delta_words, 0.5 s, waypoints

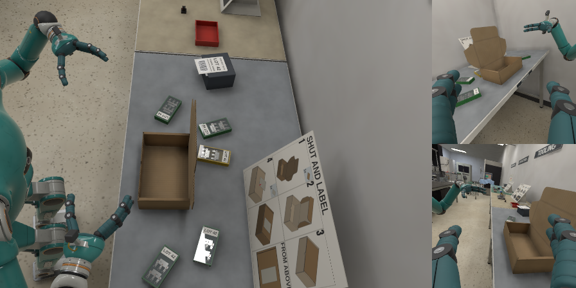R -177 823 320, 12 7 99, 97 -22 -10, 126, tips 0 -75 146, 12 74 147, -12 74 147. L -311 875 789, 66 9 -74, -74 23 -63, 126, tips 0 75 145, 12 -74 147, -12 -74 147. Base. Camera 1045, 11 85 52, 99 -13 0

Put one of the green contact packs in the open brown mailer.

R away 2 tipaway 0 L down 1 away 2 tipaway 0 B530554374
